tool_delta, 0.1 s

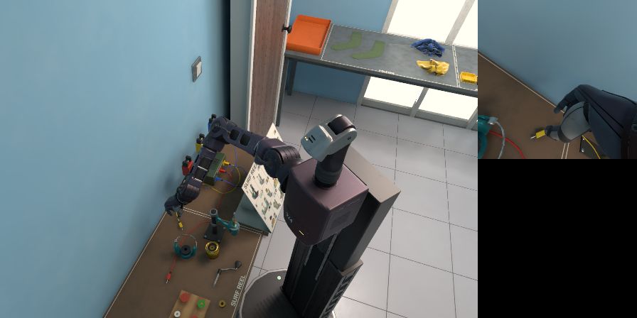R -248 1254 798, 7 99 -12, -91 11 39, 14, tips 12 21 105, 13 59 105, 6 36 62, -8 34 55, -18 32 50. Base. Camera 1373, 1 74 67, 100 -2 0

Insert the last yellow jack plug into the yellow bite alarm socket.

R498505509497500482501t500500500i500500500m500500500r500500500l500500499 B500500500
